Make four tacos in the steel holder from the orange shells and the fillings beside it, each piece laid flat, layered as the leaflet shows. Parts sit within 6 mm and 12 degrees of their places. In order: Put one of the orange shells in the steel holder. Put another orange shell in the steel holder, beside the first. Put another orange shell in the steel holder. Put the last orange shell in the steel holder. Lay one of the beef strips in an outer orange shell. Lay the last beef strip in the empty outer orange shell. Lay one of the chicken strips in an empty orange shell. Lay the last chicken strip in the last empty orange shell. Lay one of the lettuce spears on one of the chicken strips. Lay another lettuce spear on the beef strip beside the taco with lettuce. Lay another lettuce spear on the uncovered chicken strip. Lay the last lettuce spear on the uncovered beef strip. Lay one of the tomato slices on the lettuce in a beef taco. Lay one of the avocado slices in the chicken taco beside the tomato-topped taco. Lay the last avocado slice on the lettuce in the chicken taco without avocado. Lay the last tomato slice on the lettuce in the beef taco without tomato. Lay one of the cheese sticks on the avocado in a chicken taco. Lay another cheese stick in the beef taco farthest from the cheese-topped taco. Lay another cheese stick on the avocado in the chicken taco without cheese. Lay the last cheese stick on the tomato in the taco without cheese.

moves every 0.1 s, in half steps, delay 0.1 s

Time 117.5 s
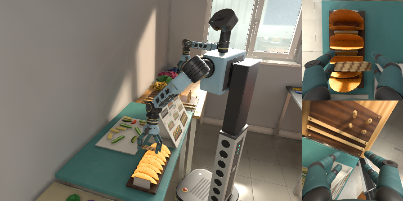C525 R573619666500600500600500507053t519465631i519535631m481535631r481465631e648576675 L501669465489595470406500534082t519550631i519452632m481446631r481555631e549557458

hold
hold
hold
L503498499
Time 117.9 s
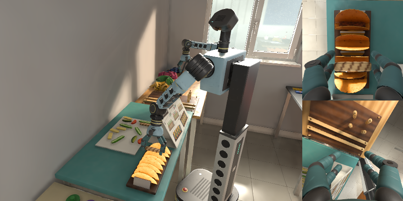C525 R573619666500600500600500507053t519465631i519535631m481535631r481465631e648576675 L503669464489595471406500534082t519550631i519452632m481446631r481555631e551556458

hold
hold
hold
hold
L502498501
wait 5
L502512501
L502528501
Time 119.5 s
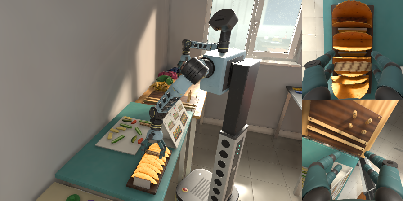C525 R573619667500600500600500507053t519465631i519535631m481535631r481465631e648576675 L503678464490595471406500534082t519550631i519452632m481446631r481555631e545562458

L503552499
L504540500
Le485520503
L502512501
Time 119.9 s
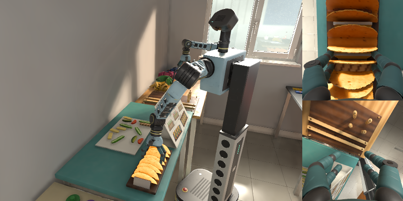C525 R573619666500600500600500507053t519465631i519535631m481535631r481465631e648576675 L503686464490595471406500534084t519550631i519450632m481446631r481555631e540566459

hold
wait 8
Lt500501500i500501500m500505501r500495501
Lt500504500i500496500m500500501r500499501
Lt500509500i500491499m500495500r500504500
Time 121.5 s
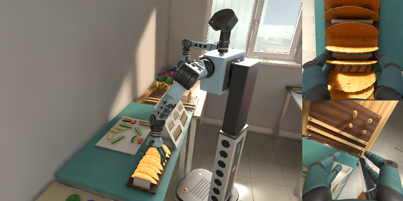C525 R573619666500600500600500507053t519465631i519535631m481535631r481465631e648576675 L503686464489595471406500534104t519561631i519440631m481439631r481561631e540567459

L502478501
L502450501
L504412502e558450491
L488390510e561444495
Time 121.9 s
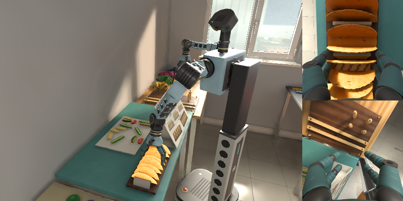C525 R573619666500600500600500507053t519465631i519535631m481535631r481465631e648576675 L503682464489595471406500534105t519561631i519439631m481439631r481561631e543563459

L456392529e537462498
L418416555
L385452576498500499500
L364482590
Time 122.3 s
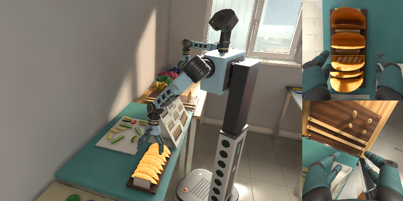C525 R574619667500600500600500507053t519465631i519535631m481535631r481465631e648576675 L496667469489595471406500534105t519561631i519439631m481439631r481561631e545560459

L354500596
L359504605
L376506621499500502500
L407506639
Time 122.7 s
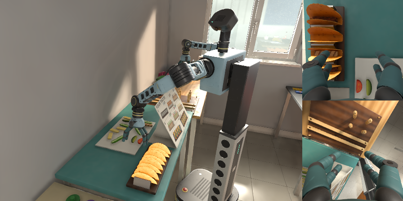C525 R573619666500600500600500507053t519465631i519535631m481535631r481465631e648576675 L474666483491595470406501534105t519561631i519439631m481439631r481561631e528570465

L450506656498500504500
L494506665498498504500
L534506666
L565506663
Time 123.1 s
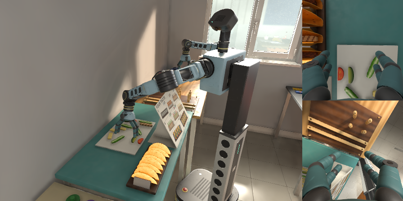C525 R573619667500600500600500507053t519465631i519535631m481535631r481465631e649576675 L465668507490595469406501533105t519561631i519439631m481439631r481561631e515580475

L581506658499500502500
L588506657e452548577
L589506655e451546587
L587506652499500502500
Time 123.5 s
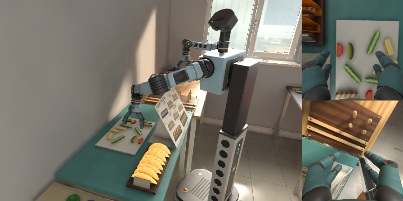C525 R573619666500600500600500507053t519465631i519535631m481535631r481465631e649576675 L477669532489594468405500533105t519561631i519439631m481439631r481561631e508587486

L584506644
L573504625
L557502594
L538502562
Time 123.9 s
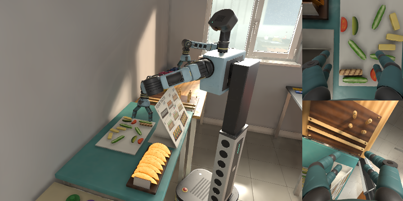C525 R573619667500600500600500507053t519465631i519535631m481535631r481465631e649576675 L489670554488594468405500533105t519561631i519439631m481439631r481561631e503594501

L522500531
hold
hold
hold
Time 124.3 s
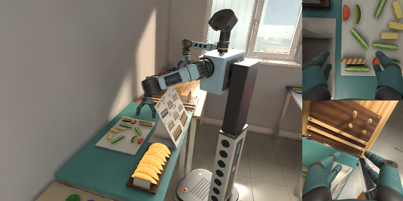C525 R573619667500600500600500507053t519465631i519535631m481535631r481465631e649576675 L492670560489594468405500533105t519561631i519439631m481439631r481561631e502595504

hold
L502512501498498499500
L499528502
L499552506500496500500
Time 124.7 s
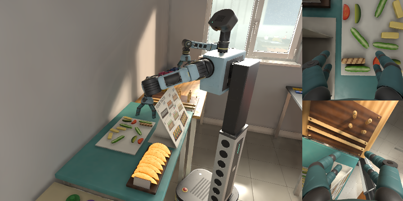C525 R573619667500600500600500507053t519465631i519535631m481535631r481465631e649576675 L492672560489594467405500532105t519561631i519439631m481439631r481561631e502596505

L498572508
L499580506
L501576503
L501562498
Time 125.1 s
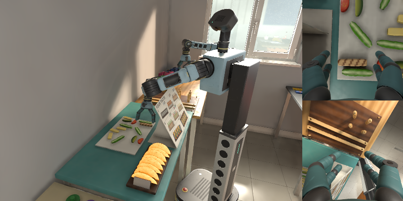C525 R573619667500600500600500507053t519465631i519535631m481535631r481465631e649576675 L492683561490594467405501531105t519561631i519439631m481439631r481561631e503601509

L501546498
hold
L503512499
hold
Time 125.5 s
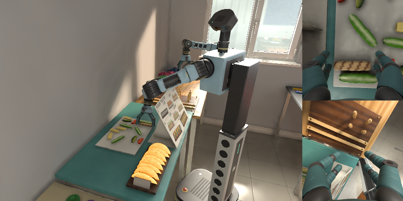C525 R573619667500600500600500507053t519465631i519535631m481535631r481465631e649576675 L492689561490594467405500531105t519561631i519439631m481439631r481561631e503603511

hold
L501500498
hold
Lt500496500i500505500m500505500r500495500
hold
Lt500496500i500505500m500505500r500495500
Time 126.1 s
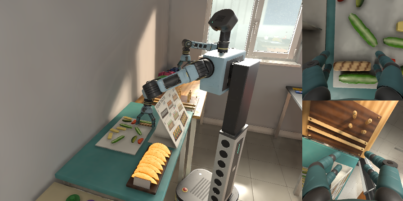C525 R573619667500600500600500507053t519465631i519535631m481535631r481465631e649576675 L492689561489594468405500531101t519558631i519441631m481441631r481560631e503603511

Lt500496500i500504500m500504500r500494500
Li500505501m500505501r500494501
Li500505501m500505501r500494501
Lt500498500i500505500m500505500r500494501
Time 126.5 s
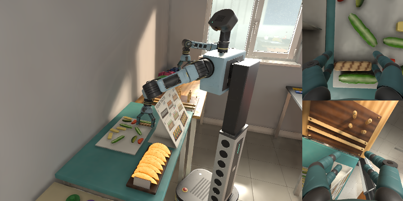C525 R573619667500600500600500507053t519465631i519535631m481535631r481465631e649576675 L492689561489594468405500531091t519554631i519447631m481446631r481556631e503603510

Li500503500m500505500
Li500502500
Lt500501500i500496500m500499500r500497501
Lm500499500
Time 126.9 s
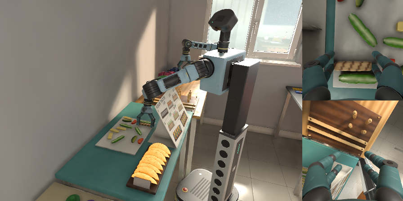C525 R573619667500600500600500507053t519465631i519535631m481535631r481465631e649576675 L492689561489594468405500531087t519553631i519450632m481446631r481556631e503603510

Lr500496500
Lm500501500
Li500499499
Lm500502501r500496501
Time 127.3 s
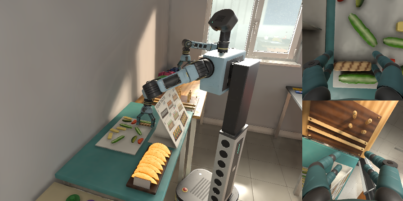C525 R573619667500600500600500507053t519465631i519535631m481535631r481465631e649576675 L492689561489594468405500531091t519554631i519447632m481445631r481555630e503603510

L503500499r500495501
Lm500503501
L503498499t500496500i500505500m500501500r500496501
L503484499r500498501
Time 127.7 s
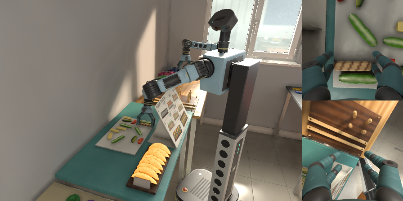C525 R573619667500600500600500507053t519465631i519535631m481535631r481465631e649576675 L492689561489594468405500531089t519553631i519447631m481445631r481555630e503603511

L501466498t500496500m500501500
L499430493t500499500i500504501m500506501r500493501
L496402482t500501500
L488386458t500501500m500505501r500494501
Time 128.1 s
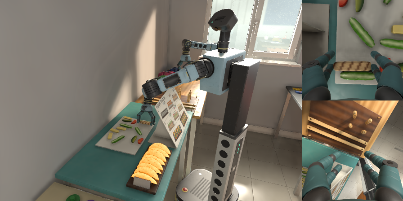C525 R573619667500600500600500507053t519465631i519535631m481535631r481465631e649576675 L492681561489594468405499531081t519550631i519452631m481445631r481553631e503600507

L478392428
L467416398
L461446374
L456474361499500497500
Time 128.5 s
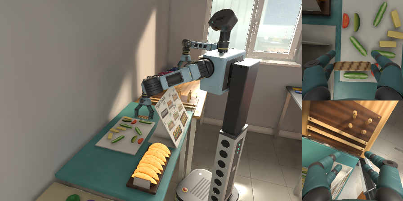C525 R573619667500600499600500507053t519465631i519535631m481535631r481465631e649576675 L487667548489594468405499531081t519550631i519453632m481445631r481553631e505590493

L456490357
L456498354501502498500
L458502353
L465502352
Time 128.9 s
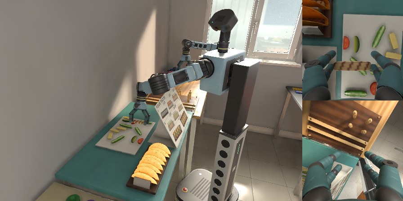C525 R573619666500600500600500507053t519465631i519535631m481535631r481465631e649576675 L480666525490595469405500532081t519550631i519453632m481445631r481553631e513582478

L476502349
L490502349500502500500e565450439
L504502347e573450441
L523502350502502501500
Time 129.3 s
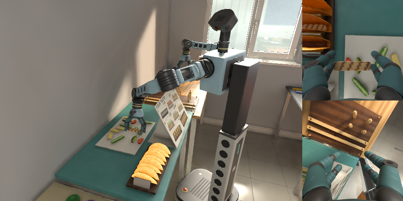C525 R573619666500600500600500507053t519465631i519535631m481535631r481465631e649576675 L477667502490595469405501532081t519550631i519453632m481445631r481553631e523574468

L537504353
L551502355
L560502360500502500500
L565502360e575450476
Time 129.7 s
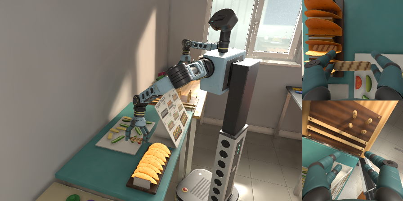C525 R573619666500600500600500507053t519465631i519535631m481535631r481465631e648576675 L483668479490595470406500533081t519550631i519453632m481445631r481553631e535565461

L568502362e575454480
L566502365e571460484
L564502373500500500500
L553502397
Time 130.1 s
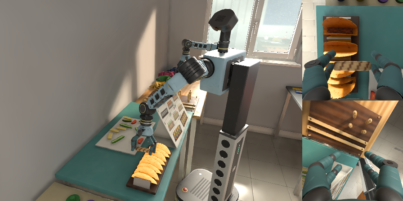C525 R573619666500600500600500507053t519465631i519535631m481535631r481465631e648576675 L493669458490595470406500534081t519550631i519453632m481445631r481553631e546559459

L539500423
L523498455
L512498477500500500500
hold
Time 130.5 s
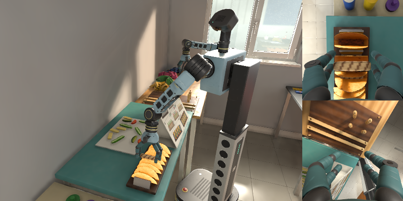C525 R573619666500600500600500507053t519465631i519535631m481535631r481465631e648576675 L497669449490595471406500534081t519550631i519453632m481445631r481553631e550556459

hold
hold
hold
L504512500
L504530502
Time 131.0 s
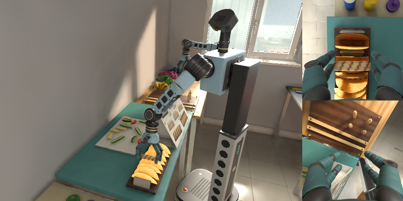C525 R573619666500600500600500507053t519465631i519535631m481535631r481465631e648576675 L498669448490595471406500534081t519550631i519453632m481445631r481553631e550556458

L505552503
L504568502
L504570502e462546501
L502564501500502500500
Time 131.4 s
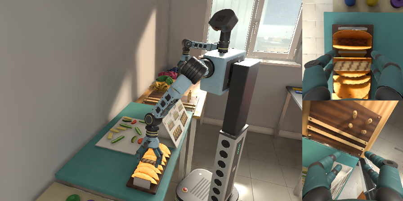C525 R573619666500600500600500507053t519465631i519535631m481535631r481465631e648576675 L498679448490595471406500534081t519550631i519453632m481445631r481553631e544562459

L502552501
L504540502
hold
L502512501
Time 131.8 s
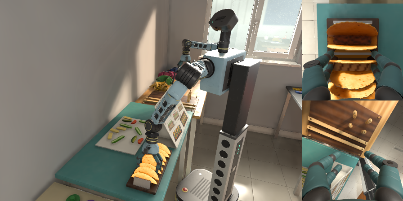C525 R573619666500600500600500507053t519465631i519535631m481535631r481465631e648576675 L498686449490595471406501534083t519550631i519451632m481445631r481553631e540567459

hold
hold
hold
hold
hold
